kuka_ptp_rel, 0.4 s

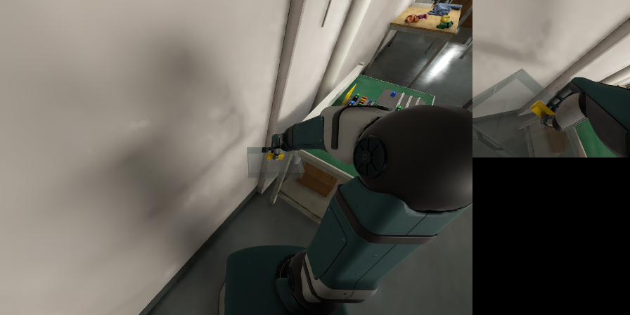R joints 1 5 132 7 0, 510 10 963, 0 0 -100, 100 -1 0, 10, tips 14 33 124, 19 58 126, 5 59 125. Torso joints 586. Base. Head 0 50. Camera 17 173 1533, 64 0 -77, 0 -100 0

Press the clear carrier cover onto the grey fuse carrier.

PTP_REL {A1 0.11, A2 0.17, A3 0.05, A4 -0.22, A5 -0.09}
GRIP(0.0)
SET_torso({t1 35.6})
